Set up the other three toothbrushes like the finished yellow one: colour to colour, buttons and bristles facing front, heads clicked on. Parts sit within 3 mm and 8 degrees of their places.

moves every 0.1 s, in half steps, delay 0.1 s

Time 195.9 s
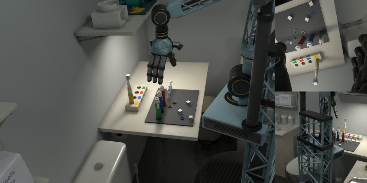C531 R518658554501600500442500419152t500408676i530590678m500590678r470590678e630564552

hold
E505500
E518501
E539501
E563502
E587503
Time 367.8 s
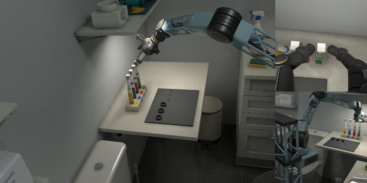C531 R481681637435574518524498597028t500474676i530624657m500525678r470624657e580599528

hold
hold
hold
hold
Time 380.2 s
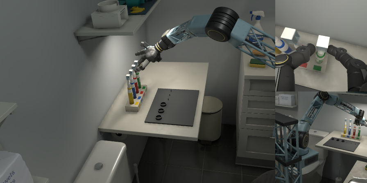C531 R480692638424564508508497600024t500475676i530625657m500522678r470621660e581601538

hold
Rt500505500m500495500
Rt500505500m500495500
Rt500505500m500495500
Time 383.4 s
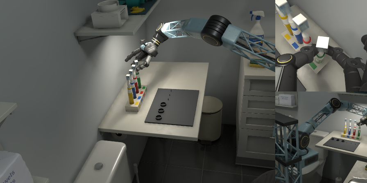C531 R479692639433565463449497586006t500484675i530595676m500514678r470595676e582618567

R498500501498484501500
R500500503500488500500
R500500500500492500500
hold
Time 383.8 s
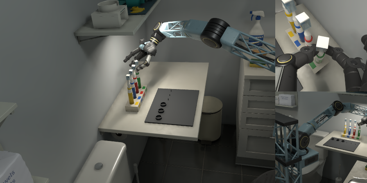C531 R479692639437565456441497581006t500484675i530595676m500514678r470595676e583624574

hold
hold
hold
hold
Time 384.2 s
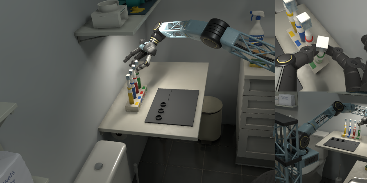C531 R479692639437564456440497580006t500484675i530595676m500514678r470595676e583625574

hold
hold
R500506500
R500512500
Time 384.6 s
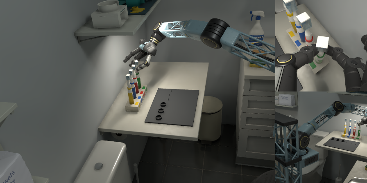C531 R479692639437564456440497580006t500484675i530595676m500514678r470595676e583625574

R500516500
R498520501e493514498
R498520501
hold
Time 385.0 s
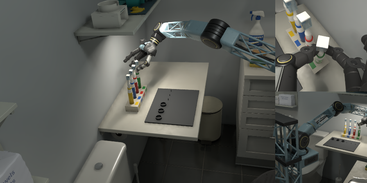C531 R479692639437564456440496580007t500484675i530595676m500514678r470595676e583625574

hold
R500520500
hold
R498524501
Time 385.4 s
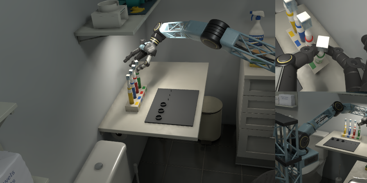C531 R479692639437564456440496580007t500484675i530595676m500514678r470595676e583626574

R498530501
R498532501500504497500
R500532500500510497500
R499532498500516497500
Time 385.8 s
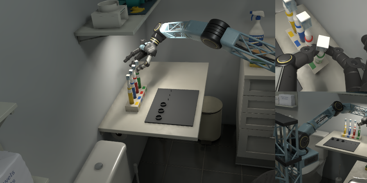C531 R479692639436563457441496581007t500485675i530595676m500515678r470595676e583625574

R500532497499520496500
R500530497499522496500
R499530498499524496500
R499530498500524497500
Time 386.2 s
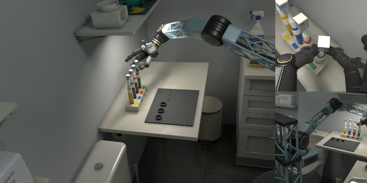C531 R479692639430563466453496588007t500485674i530595676m500515678r470595676e582619567

R500530497499524496500e488482456
R500530497499522496500
R499530498499520496500
R500530500499514496500
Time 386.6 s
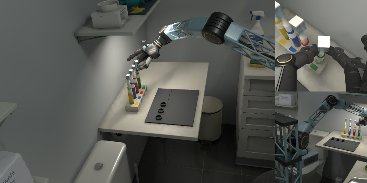C531 R480692639426563477467496594007t500485674i530595676m500515678r470595676e581613559

hold
hold
hold
hold
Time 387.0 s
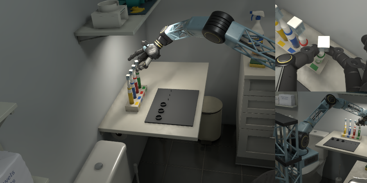C531 R480692639425563480471496596007t500485674i530595676m500515678r470595676e581611556

hold
R498534501t500529484i500499501m500452469r500499500
R498540501t500530483m500451467
R498544501
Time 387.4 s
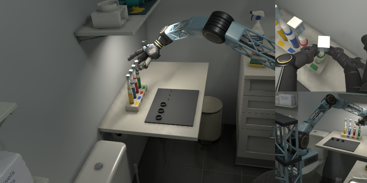C531 R480692639425563480471496596006t500486674i530595676m500515678r470595677e581611556

R500546500498504497500m500450467
R500546500498508497500
R499546498499512496500
R499546498498518494500
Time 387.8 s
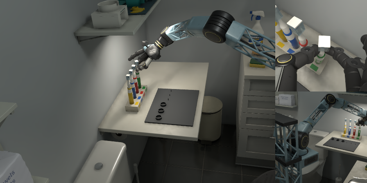C531 R480693639424562482474496596006t500486673i530594677m500516678r470594676e581610556

R499546498498522494500
R499546498498524494500e486500463
R499546498498526494500e486500460
R499546498498526494500e487500461
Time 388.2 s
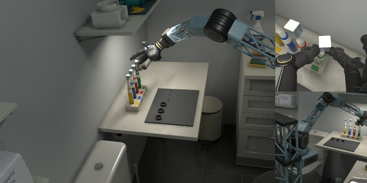C531 R480693638422562493487495599006t500486673i530594677m500516678r470594676e581606549

R499546498496524495500e488500466
R499546498496522495500
R499546498496518495500
hold
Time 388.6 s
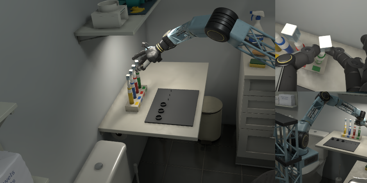C531 R480693638422562505503496600006t500487673i530594677m500517678r470594676e580603542

hold
hold
hold
hold
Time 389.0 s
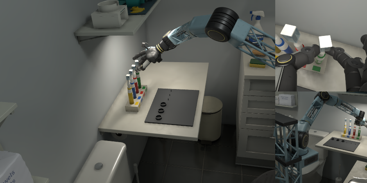C531 R480693638422562506505496600006t500487673i530594677m500517678r470594676e580602540

R498538501
R498530501
R497522500496502495500
R497514500
